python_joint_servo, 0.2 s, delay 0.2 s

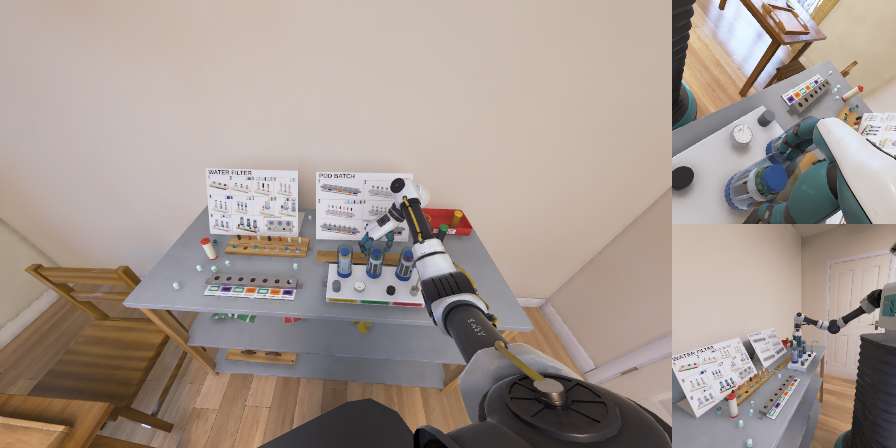R joints 41 30 69 63 -110 -81, 509 -364 158, 1 -1 -100, 11 99 0, 59, tips 17 9 125, 24 84 126, 6 83 126, -10 42 57, -22 41 51. Torso joints 461. Base. Head -22 40. Camera 72 -37 723, 71 -29 -65, -38 -93 0
arm.servo_j([0.710, 0.522, 1.202, 1.103, -1.911, -1.407])
arm.gripper.move(0.059)
arm.move_thumb(0.017, 0.009, 0.125)
arm.move_index(0.024, 0.084, 0.126)
arm.move_middle(0.006, 0.083, 0.126)
arm.move_ring(-0.010, 0.042, 0.057)
arm.move_little(-0.022, 0.041, 0.051)
torso.move(0.461)
base.move(0.000, 0.000, 0.000)
head.move(-0.386, 0.698)

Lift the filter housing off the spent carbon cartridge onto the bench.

arm.servo_j([0.362, 0.620, 1.677, 0.952, -1.452, -0.490])
arm.gripper.move(0.061)
arm.move_thumb(0.015, 0.008, 0.125)
arm.move_index(0.024, 0.085, 0.126)
arm.move_middle(0.006, 0.084, 0.126)
arm.move_ring(-0.010, 0.040, 0.063)
arm.move_little(-0.022, 0.039, 0.056)
head.move(-0.387, 0.698)
